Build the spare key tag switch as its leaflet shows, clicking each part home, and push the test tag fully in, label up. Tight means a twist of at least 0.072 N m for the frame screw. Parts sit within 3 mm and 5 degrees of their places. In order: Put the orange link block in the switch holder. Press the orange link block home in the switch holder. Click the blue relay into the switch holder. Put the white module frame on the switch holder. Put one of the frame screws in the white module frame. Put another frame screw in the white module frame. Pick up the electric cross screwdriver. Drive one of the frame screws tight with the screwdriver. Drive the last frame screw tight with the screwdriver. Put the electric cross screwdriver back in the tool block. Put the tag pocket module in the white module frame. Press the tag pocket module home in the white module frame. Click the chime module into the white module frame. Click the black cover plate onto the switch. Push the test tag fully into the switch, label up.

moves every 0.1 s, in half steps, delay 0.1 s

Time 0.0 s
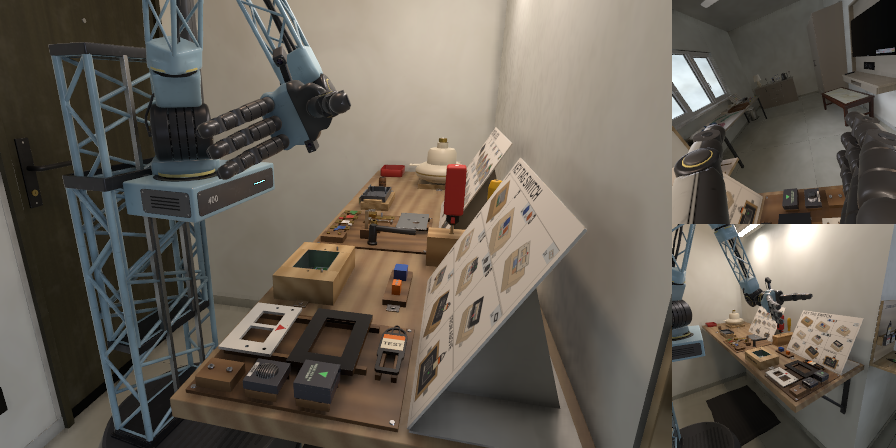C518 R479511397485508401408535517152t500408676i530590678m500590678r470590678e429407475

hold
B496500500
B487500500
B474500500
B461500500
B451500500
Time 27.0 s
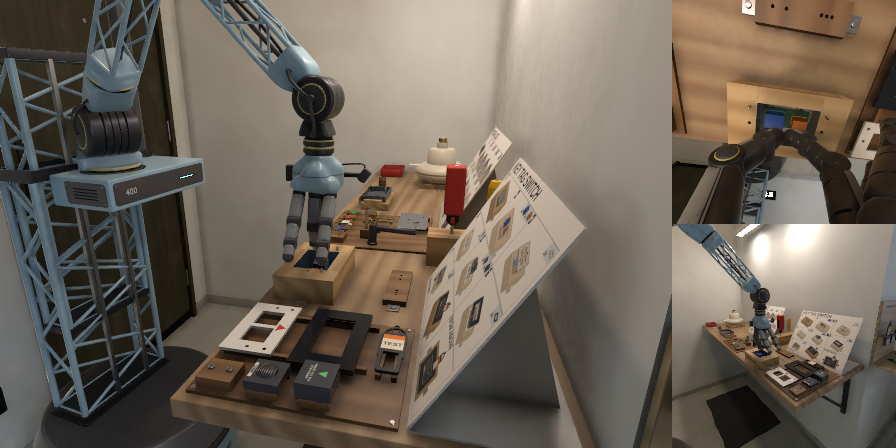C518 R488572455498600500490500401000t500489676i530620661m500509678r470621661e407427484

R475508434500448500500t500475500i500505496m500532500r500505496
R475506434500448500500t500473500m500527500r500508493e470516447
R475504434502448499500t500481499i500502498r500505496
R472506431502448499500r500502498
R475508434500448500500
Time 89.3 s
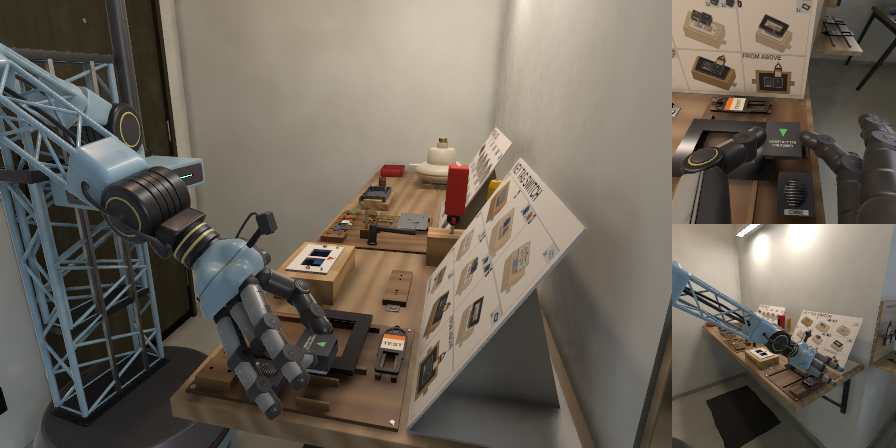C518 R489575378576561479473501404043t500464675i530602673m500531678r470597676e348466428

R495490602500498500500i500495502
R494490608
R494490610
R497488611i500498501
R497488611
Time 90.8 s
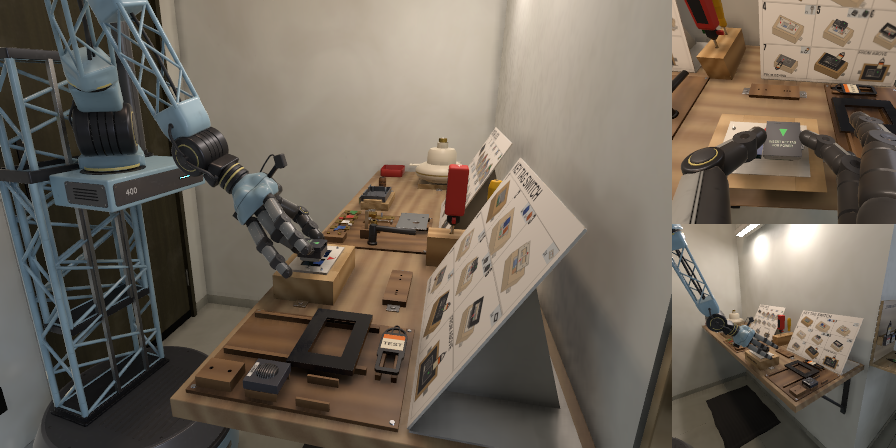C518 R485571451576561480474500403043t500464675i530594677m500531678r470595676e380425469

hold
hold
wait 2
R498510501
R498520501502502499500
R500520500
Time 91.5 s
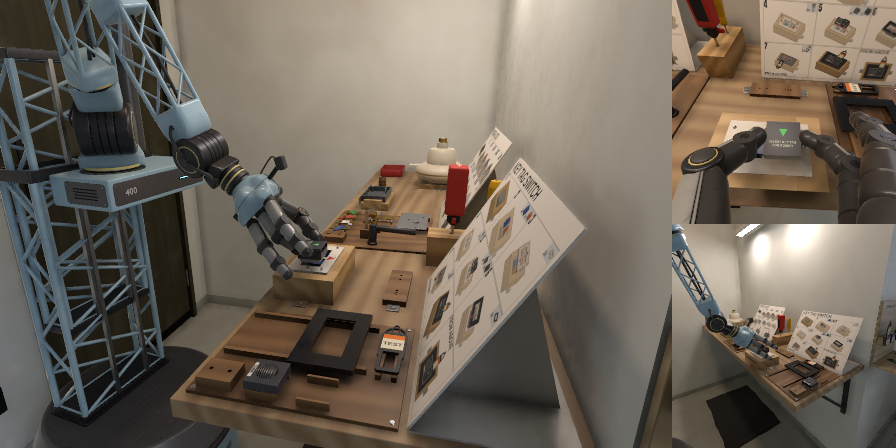C518 R485573451576561480474501403043t500464675i530594677m500531678r470595676e381427467

R500514500
hold
hold
R500500500
hold
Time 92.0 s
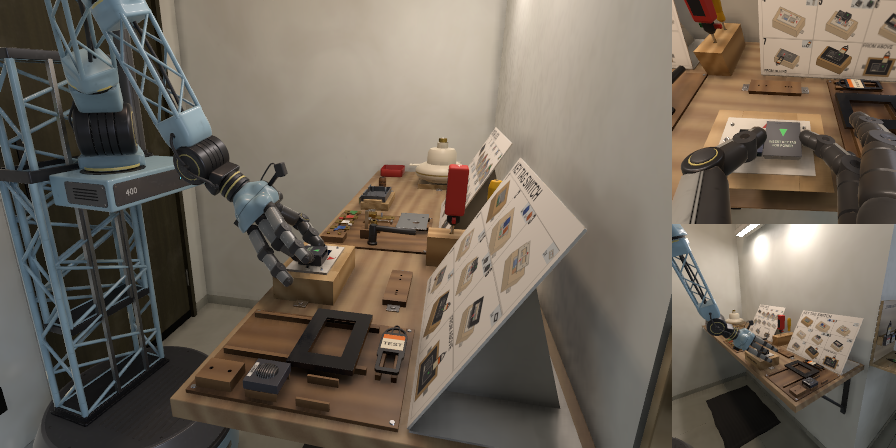C518 R485574451577561480473501404043t500464675i530594677m500531678r470595676e382428466

hold
Rt500511497m500483495
Rt500504499m500494499
Rt500499500m500501500
hold
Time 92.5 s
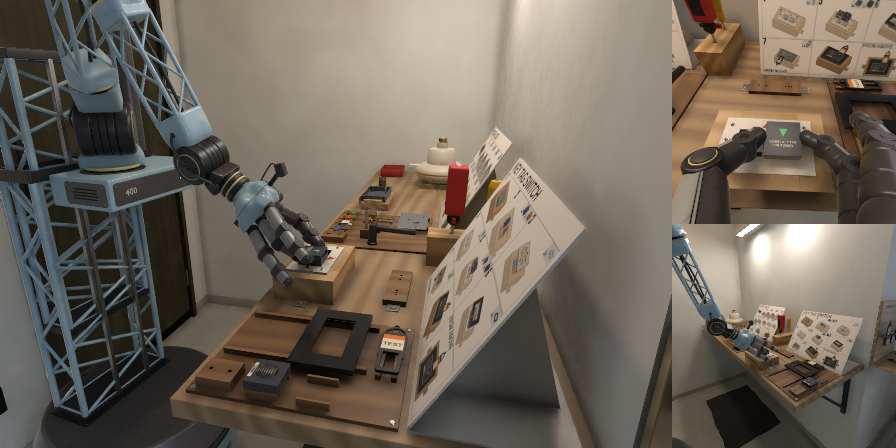C518 R485574451577561480473501404046t500463675i530594677m500533678r470595676e382428466

Rt500499500
Rt500499500m500500499
Rt500497500m500502500
hold
hold
R500490500t500499500i500513493m500503500r500512494
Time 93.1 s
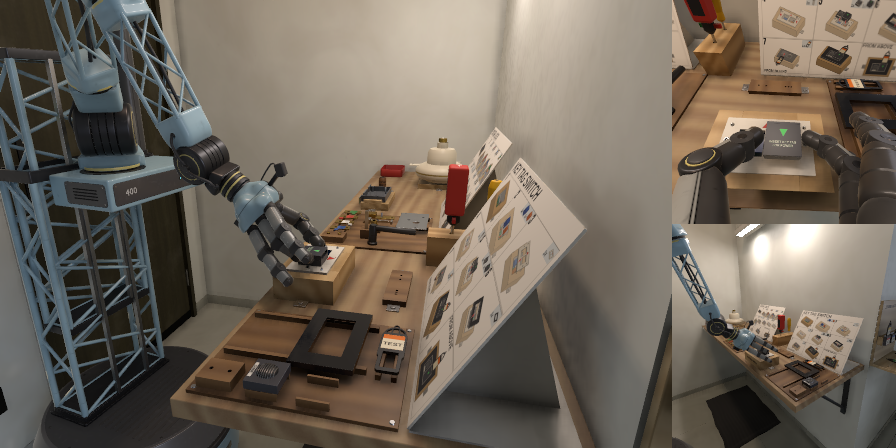C518 R485574451577561480473501404050t500461675i530594677m500534678r470595676e382428466

R498478501t500501500i500517491m500502500r500517491
R500476510t500501500i500517490r500517490
R501482522i500516489r500516489
R506490531498500501500i500514489r500514489
R506494534i500511491r500511492
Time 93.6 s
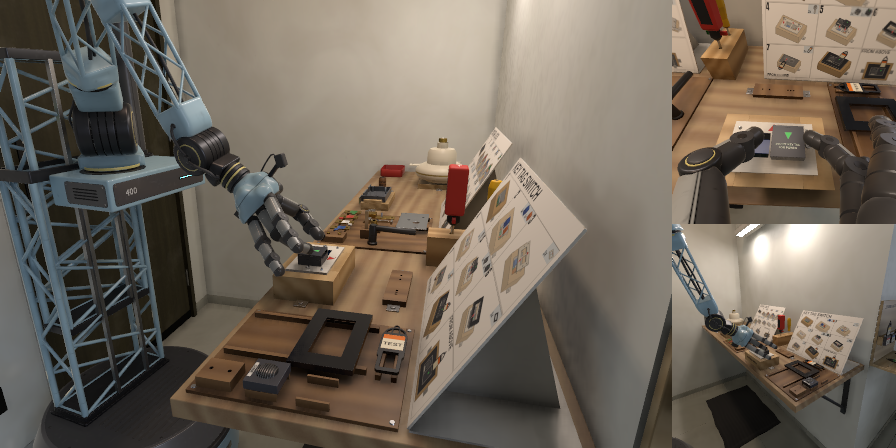C518 R485570455576561479473501404052t500461675i530618662m500536678r470618662e381424471

R504496532498498501500
R502500526r500503498
R501508517i500502499r500501499
R500516507
R500518500
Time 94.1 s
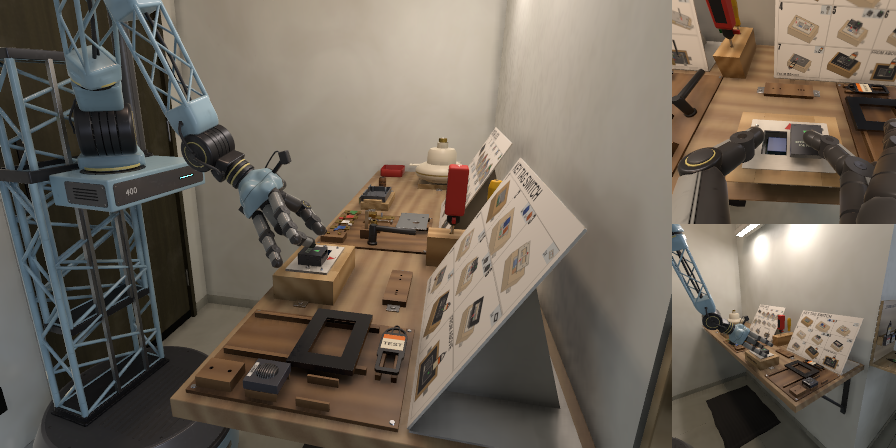C518 R486571461576562480474500403052t500461675i530625656m500536678r470623658e385424473

R499514498r500502498
R500514500m500502501r500503497
R500512500
R500502500
R500494500m500503501r500504496
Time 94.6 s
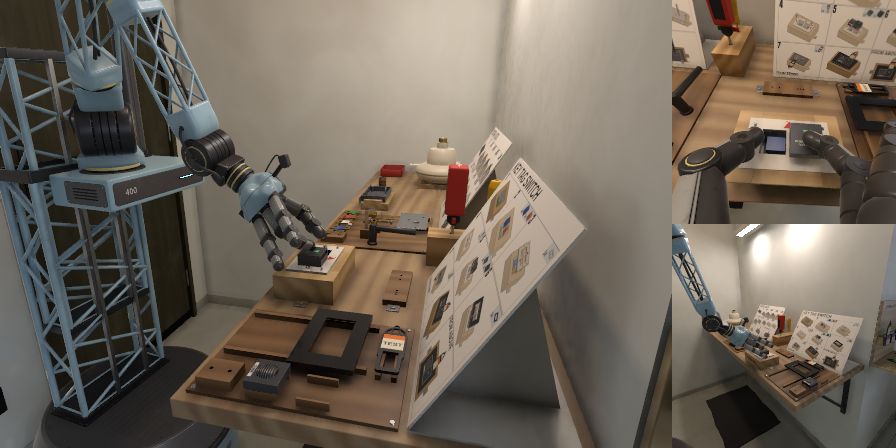C518 R486572460576561479474499403051t500461675i530625657m500535678r470622659e385424473

R500494500m500503501
hold
Rm500499500
Rm500499500
R500496500
R500482500
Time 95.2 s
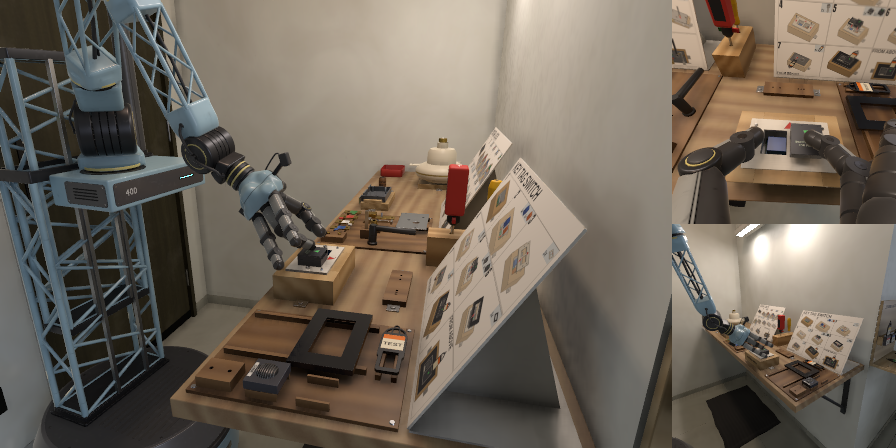C518 R486571461576562480474500403053t500461675i530625657m500537678r470622659e384424473

R499466496498500504500t500501501m500498500r500503498
R498460481494496512500t500505501m500494500
R499464466489492521500t500508501m500491500
R496482445482490532500t500510500m500494500
R493498432478486540500t500506500m500494500
